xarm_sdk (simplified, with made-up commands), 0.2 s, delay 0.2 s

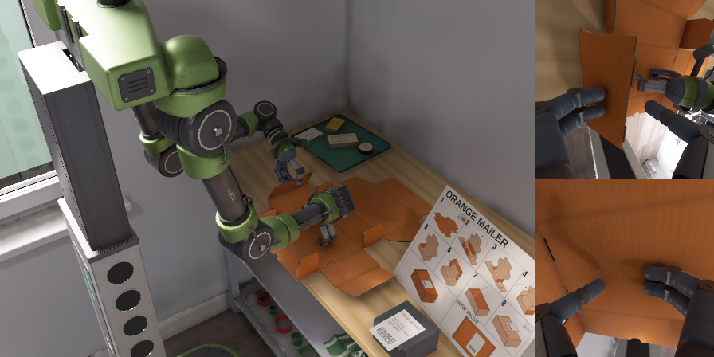R 493 -11 8, 0 20 -98, 0 -98 -20, 47, tips 0 -33 129, 12 31 130, -12 31 130. L 493 107 118, 1 -45 -89, 1 -89 45, 48, tips 0 33 130, 12 -32 130, -12 -32 130. Base. Camera -288 -1188 1296, 37 70 -60, 86 -51 -6
right.set_servo_cartesian([492.6, -10.5, 8.2, -168.6, -0.1, 0.0])
right.set_gripper_position(317)
right.move_thumb(0.0, -32.9, 129.4)
right.move_index(11.5, 31.2, 130.4)
right.move_middle(-11.5, 31.4, 130.4)
left.set_servo_cartesian([493.5, 107.2, 118.5, 153.3, -0.1, 0.7])
left.set_gripper_position(326)
left.move_thumb(0.0, 33.4, 129.6)
left.move_index(11.5, -32.0, 130.0)
left.move_middle(-11.5, -32.1, 129.9)
base.move(0.0, 0.0, 0.0)

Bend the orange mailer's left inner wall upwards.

right.set_servo_cartesian([492.3, -10.7, 3.4, -168.0, 0.1, 0.2])
right.set_gripper_position(342)
right.move_thumb(0.0, -32.9, 129.3)
right.move_index(11.5, 35.1, 133.4)
right.move_middle(-11.5, 34.3, 133.0)
left.set_servo_cartesian([493.6, 83.1, 124.3, 152.7, -0.1, 0.7])
left.set_gripper_position(320)
left.move_thumb(0.0, 33.5, 129.3)
left.move_index(11.5, -31.7, 130.0)
left.move_middle(-11.5, -30.9, 130.0)
base.move(0.2, -0.1, 0.0)
